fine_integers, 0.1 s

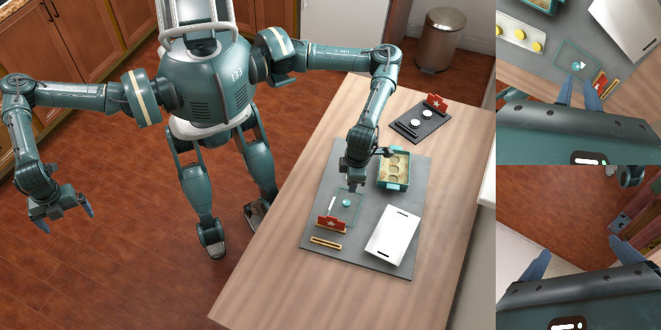R 278 -509 229, 0 0 -100, 0 100 0, 110. L 445 276 146, 0 0 -100, 89 -45 0, 22. Base. Camera 1040 -200 1221, -59 17 -79, 37 93 -8
27751,-50865,22886,-9,31414,-11,11000,44537,27636,14557,26789,16402,-50,2162,0,0,0

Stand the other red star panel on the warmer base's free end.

27753,-50868,22893,-5,31410,-5,11000,47006,22440,12941,28026,13978,-3,2162,-13,-13,0
